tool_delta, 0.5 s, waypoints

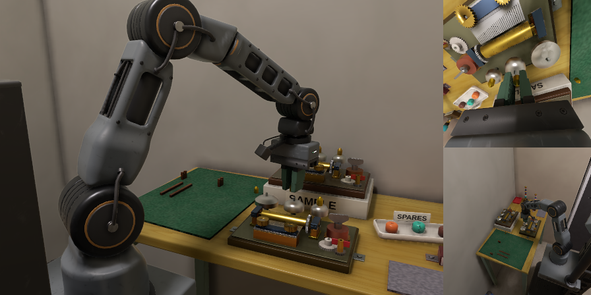R 162 291 776, -1 100 0, -75 -1 66, 12. Base. Camera 1261, 0 25 97, 100 1 0

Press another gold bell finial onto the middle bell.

R498496507500500500495
